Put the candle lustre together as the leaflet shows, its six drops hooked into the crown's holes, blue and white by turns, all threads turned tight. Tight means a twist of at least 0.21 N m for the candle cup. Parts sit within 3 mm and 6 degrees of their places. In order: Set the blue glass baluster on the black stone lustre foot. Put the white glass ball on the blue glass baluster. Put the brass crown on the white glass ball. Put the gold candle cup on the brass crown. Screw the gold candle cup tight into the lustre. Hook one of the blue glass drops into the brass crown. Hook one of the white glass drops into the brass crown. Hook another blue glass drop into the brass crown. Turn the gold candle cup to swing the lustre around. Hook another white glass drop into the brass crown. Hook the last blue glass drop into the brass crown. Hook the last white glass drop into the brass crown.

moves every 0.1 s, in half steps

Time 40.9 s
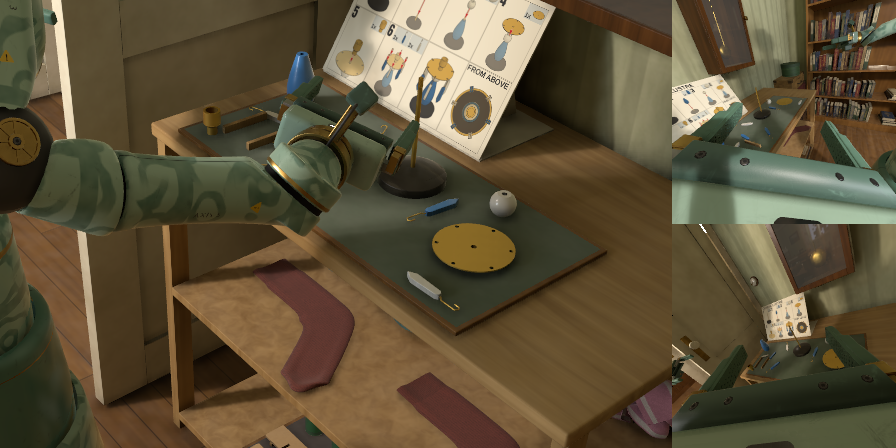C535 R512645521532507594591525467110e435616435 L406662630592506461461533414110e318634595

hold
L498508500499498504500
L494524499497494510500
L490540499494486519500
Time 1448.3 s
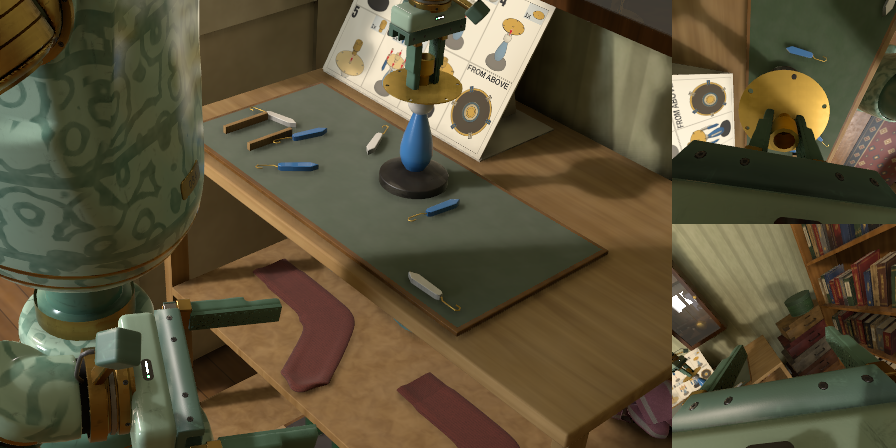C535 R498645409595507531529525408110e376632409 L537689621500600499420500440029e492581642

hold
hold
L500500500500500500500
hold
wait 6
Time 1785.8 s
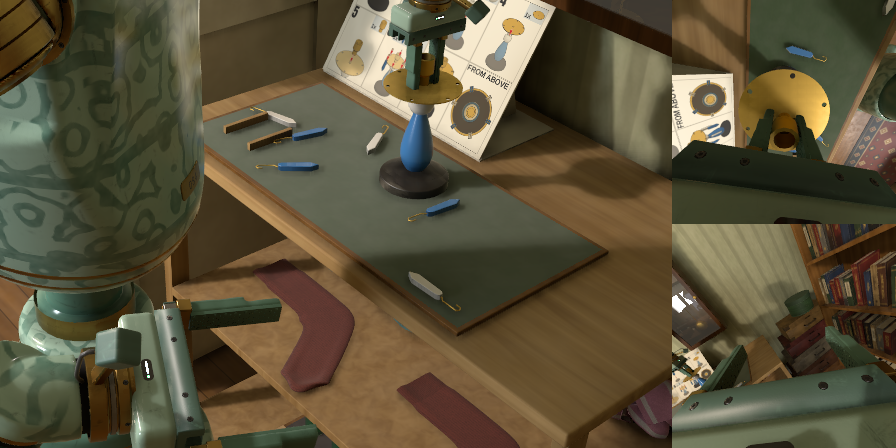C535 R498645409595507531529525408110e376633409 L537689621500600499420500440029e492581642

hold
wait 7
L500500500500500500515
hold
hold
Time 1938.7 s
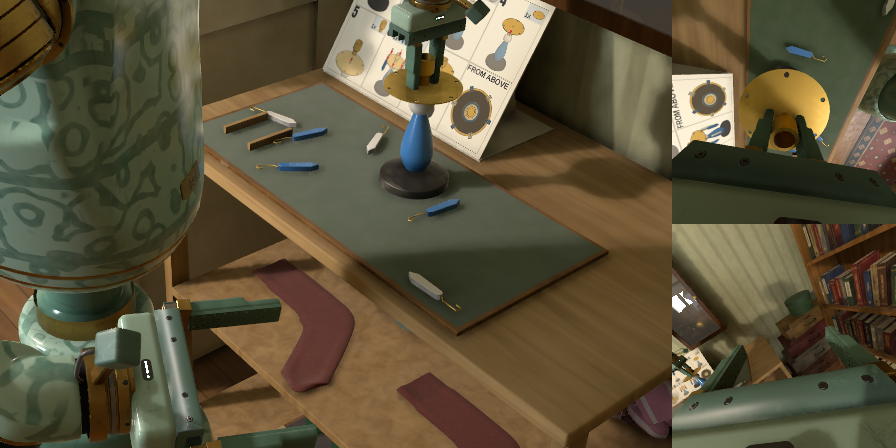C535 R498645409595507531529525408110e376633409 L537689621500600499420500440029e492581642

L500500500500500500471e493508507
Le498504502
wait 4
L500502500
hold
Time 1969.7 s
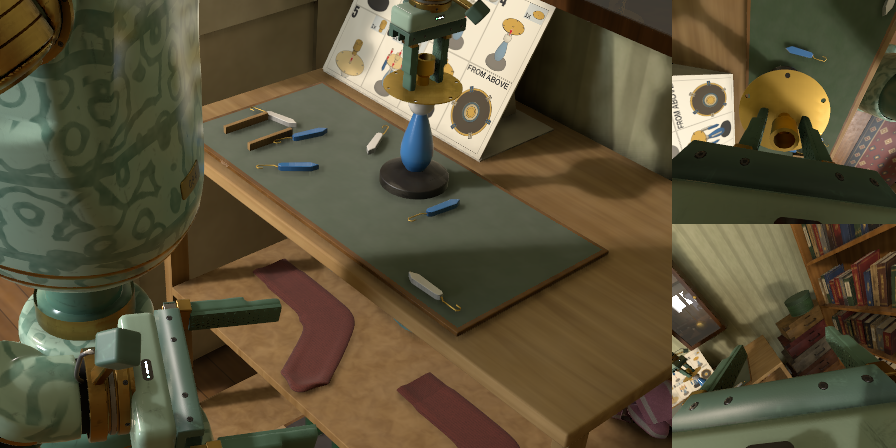C535 R498645409595507531529525408110e376632409 L537689621500600499420500440044e491582642

L498500502498500500460
L500500500500500500460
L500502500500500500490
L500502500500500500490
L500502500500500500490
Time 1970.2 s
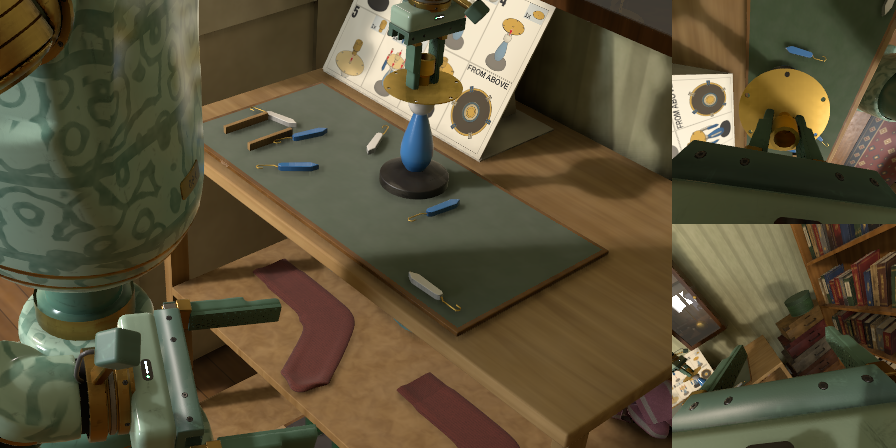C535 R498645409595507531529525408110e376632409 L537689621500600499420499440029e491582643

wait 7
L500502500500500500515
hold
hold
hold
hold
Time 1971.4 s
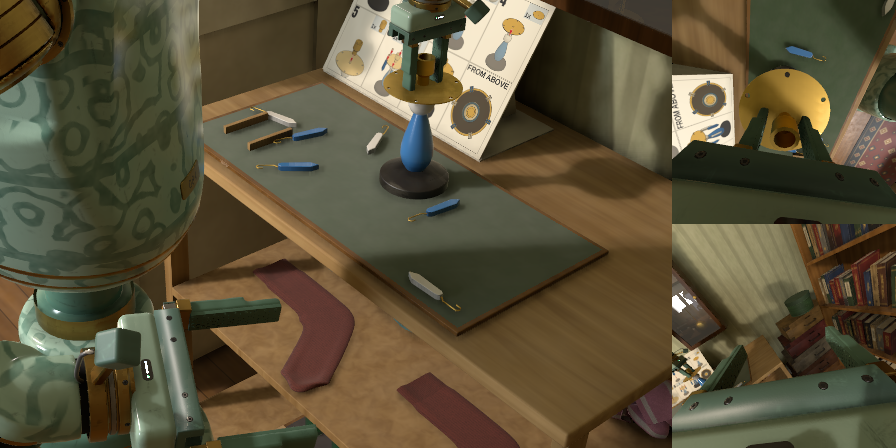C535 R498645409595507531529525408110e376632409 L537689621500600499420500440044e491582643

hold
L500500500500500500460
L500500500500500500460
L500500500500500500461
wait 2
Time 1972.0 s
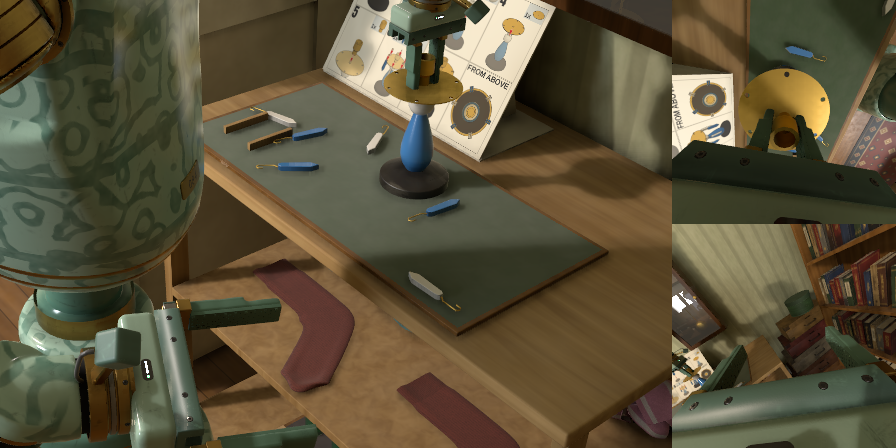C535 R498645409595507531529525408110e376632409 L537689621500600499420500440029e491582643

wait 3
L500502500
hold
hold
L500502500500500500515
hold
hold
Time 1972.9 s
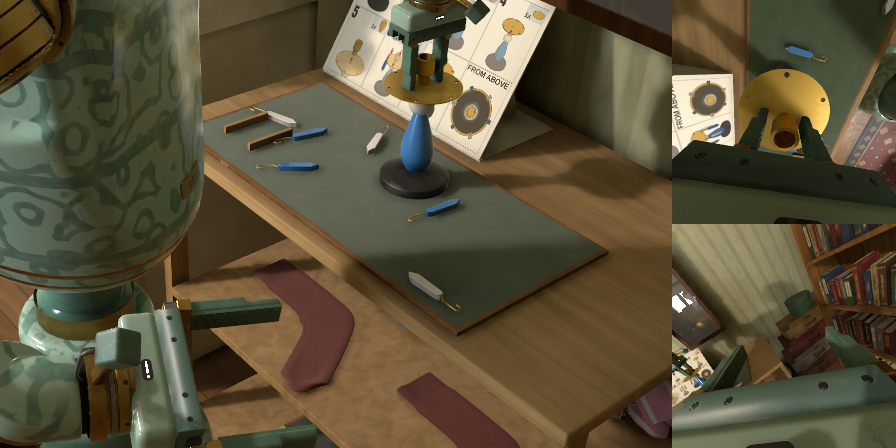C535 R498645409595507531529525408110e376632409 L537689621500600499420500440044e491582642

hold
L500500500500500500460
L500500500500500500460
L498500500500500500465
hold
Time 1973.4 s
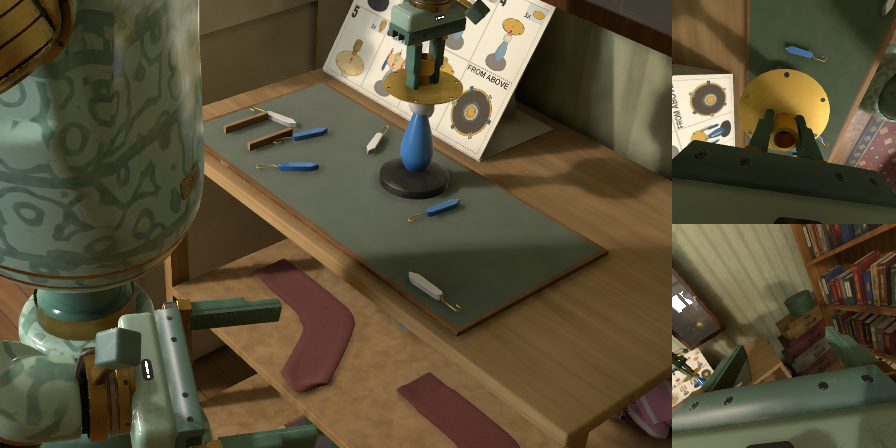C535 R498645409595507531529525408110e376632409 L537689621500600499420500440029e491582642

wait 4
L500502500
hold
hold
hold
L498502500500500500515
hold
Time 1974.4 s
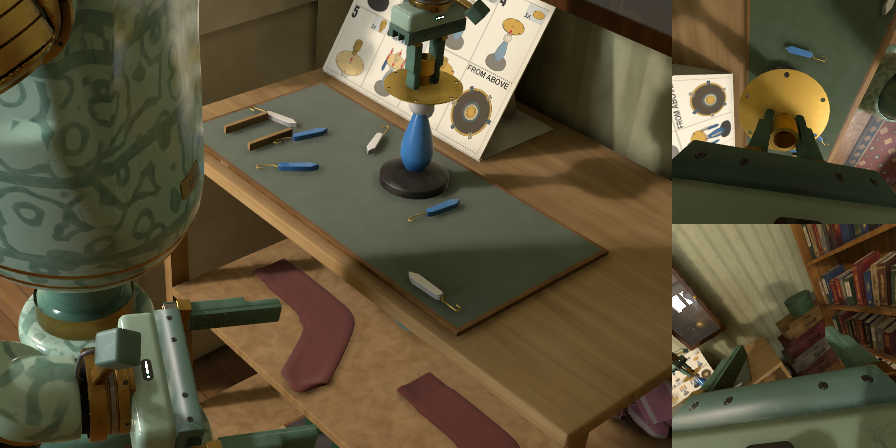C535 R498645409595507531529525408110e376632409 L537689621500600499420500440037e491582642

hold
L500500502
L500500502500500500460
L500500500500500500460
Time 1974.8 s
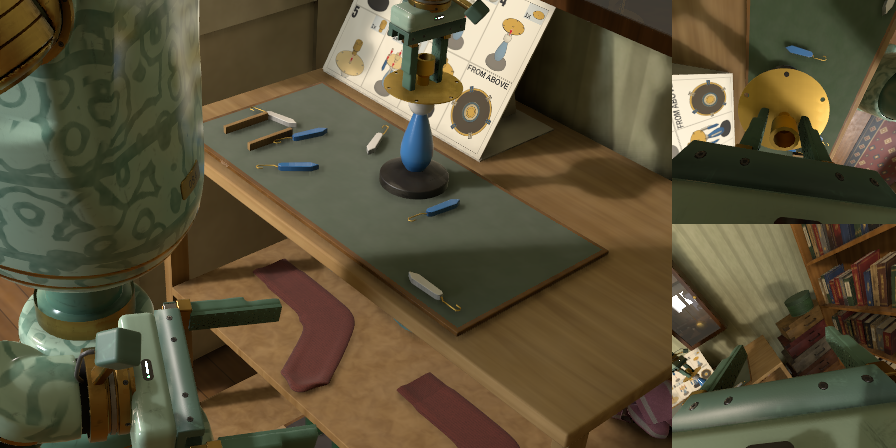C535 R498645409595507531529525408110e376632409 L537689622500600499420500440029e491582642

L500500500500500500460
L500500500500500500490
L500500500500500500490
L500500500500500500490
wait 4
L500502500
hold
hold
L500502500500500500515
hold
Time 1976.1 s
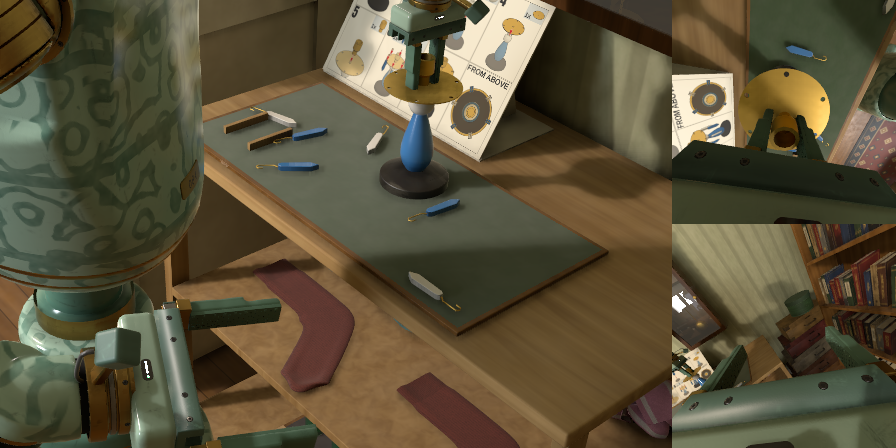C535 R498645409595507531529525408110e376632409 L537689621500600499420500440043e491582642

hold
hold
L500500500498500500460
L500500500498500500460
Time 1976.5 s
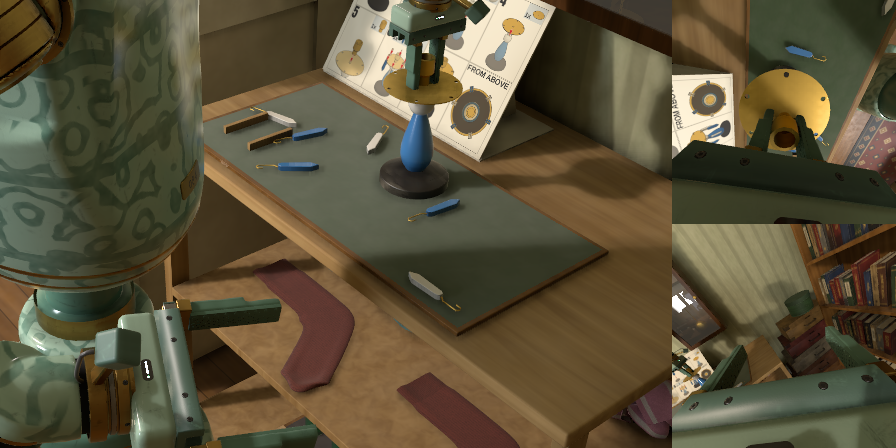C535 R498645409595507531529525408110e376632409 L537689621500600499420499440029e491582642

L500502500500500498471
hold
hold
hold
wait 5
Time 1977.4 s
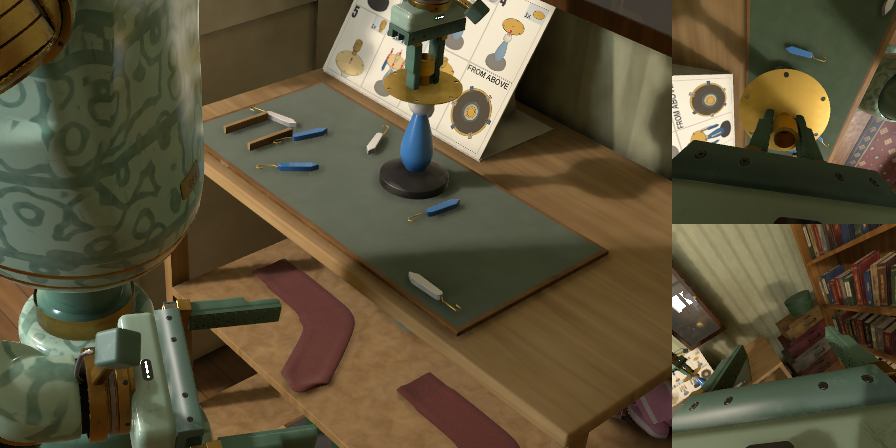C535 R498645409595507531529525408110e376632409 L537689621500600499420500440029e491582643

L500502500500500500515
hold
hold
hold
L500500500500500500460
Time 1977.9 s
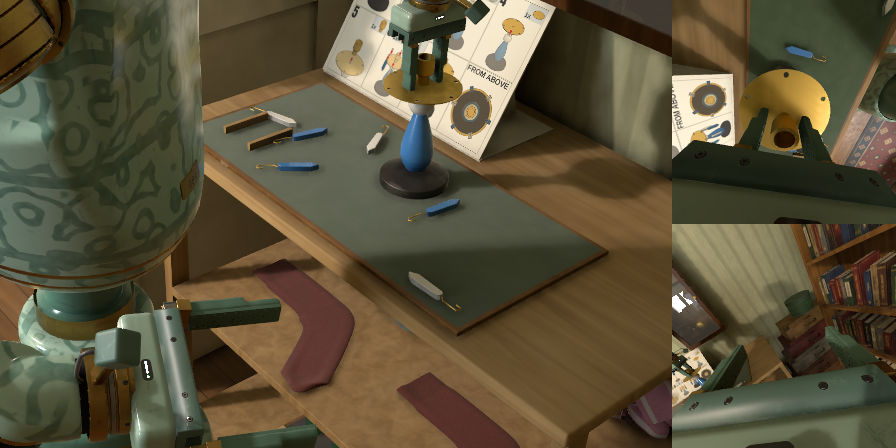C535 R498645409595507531529525408110e376632409 L537689621500600499420500440044e491582642

L500500500500500500460
L500502500500500500461
hold
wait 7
L500502500500500500515
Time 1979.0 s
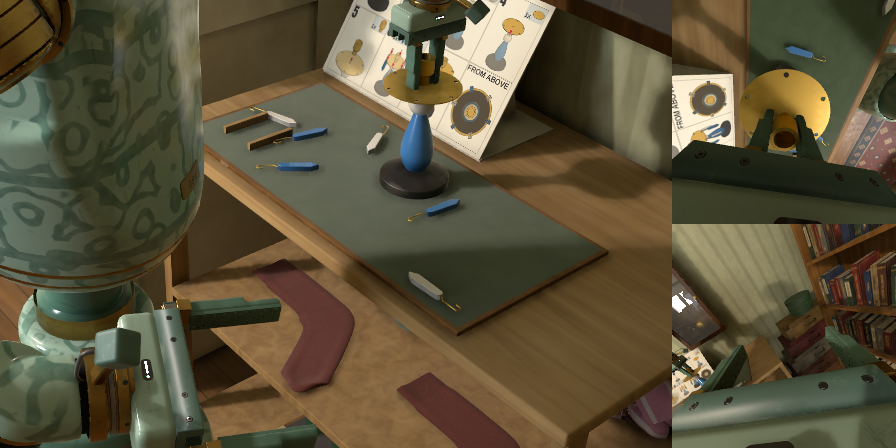C535 R498645409595507531529525408110e376632409 L537689621500600499420500440029e491582642

hold
hold
L498500502
L498500502500500500460
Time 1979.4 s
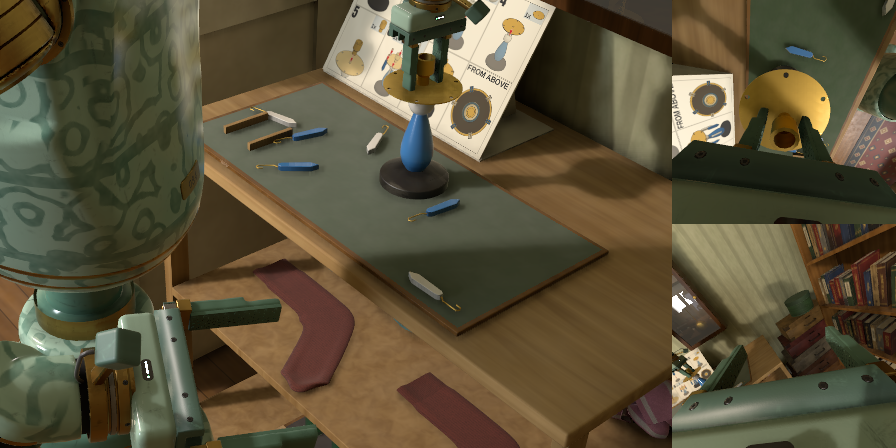C535 R498645409595507531529525408110e376632409 L537689621500600499420500440044e491582642

L498500500500500500460
L500500500500500500460
L500502500500500500490
L500502500500500500490
L500502500498500500490
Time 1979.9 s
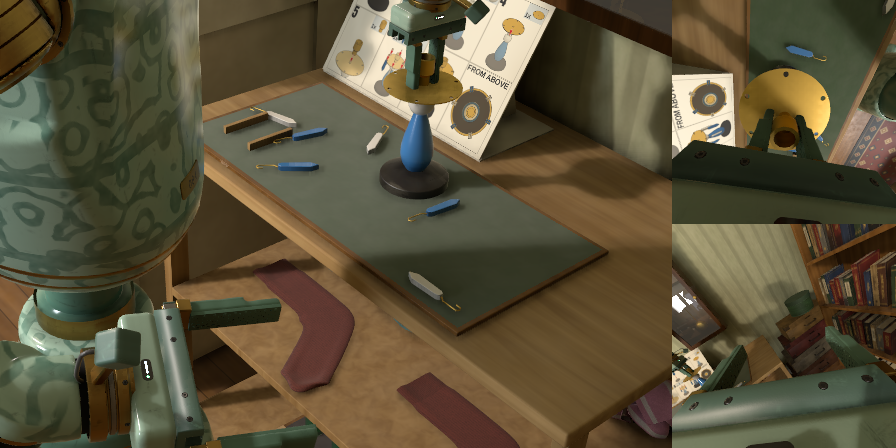C535 R498645409595507531529525408110e376632409 L537689622500600499420500440029e491582642

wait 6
L500502500500500500500
hold
hold
L500502500500500500515
hold
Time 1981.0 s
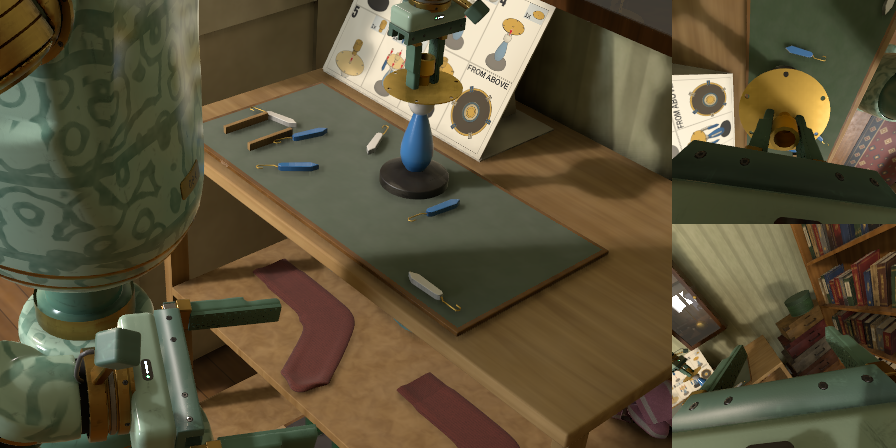C535 R498645409595507531529525408110e376632409 L537689621500600499420500440037e491582642

hold
hold
L500500500500500500460
L500500500500500500460
L500500500500500500460
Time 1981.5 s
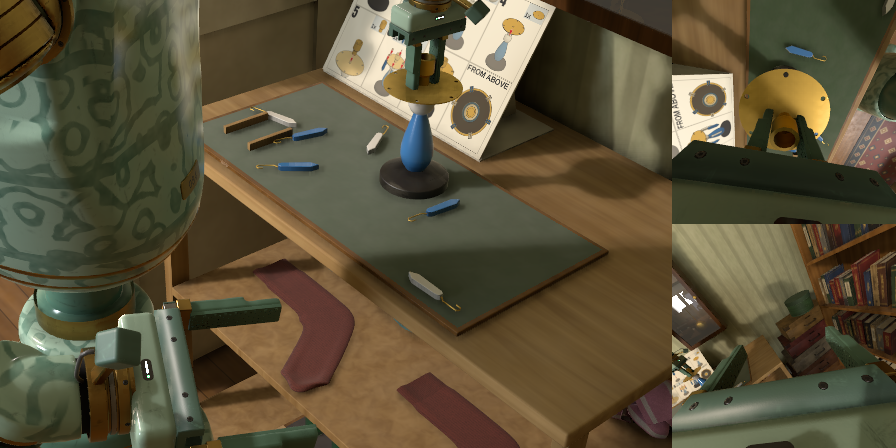C535 R498645409595507531529525408110e376632409 L537689621500600499420500440029e491582642

L500500500500500500490
L500500500500500500490
L500500500500500500490
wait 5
L500502500
hold
hold
L500502500500500500515
hold
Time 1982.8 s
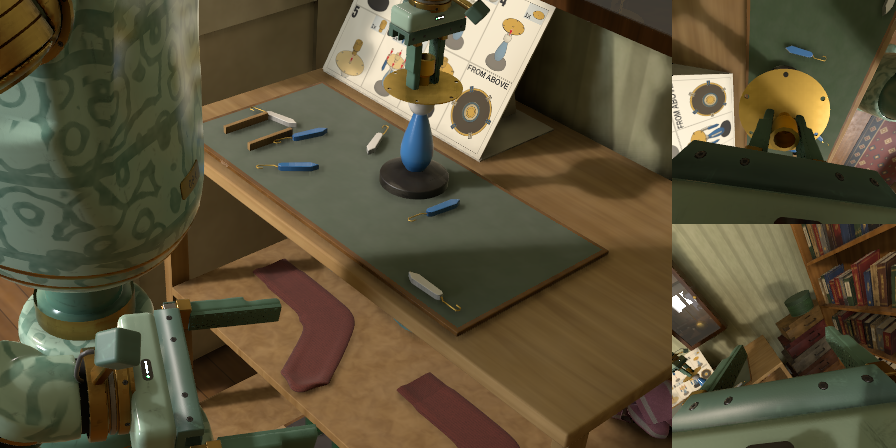C535 R498645409595507531529525408110e376632409 L537689621500600499420500440040e491582642

hold
hold
L498500500500500500460
L498500500498500500460
L500500500498500500460
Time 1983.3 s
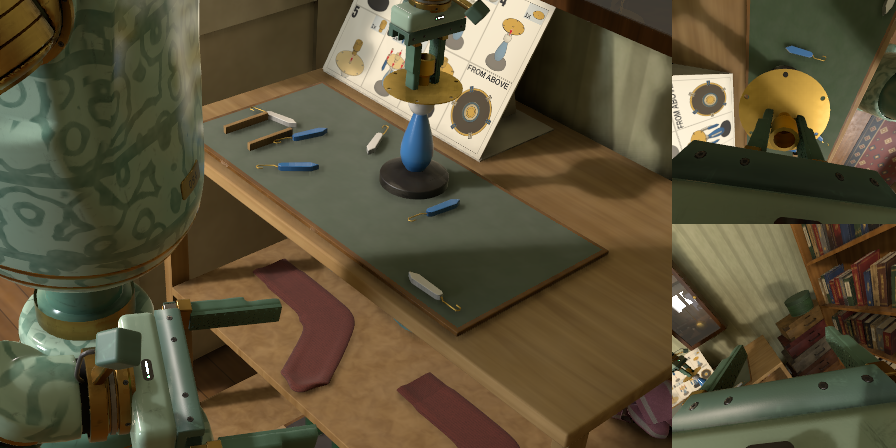C535 R498645409595507531529525408110e376632409 L537689621500600499420499440029e491582642

L500500500500500500490
L500500500500500500490
L500500500500500500490
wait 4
L500502500
hold
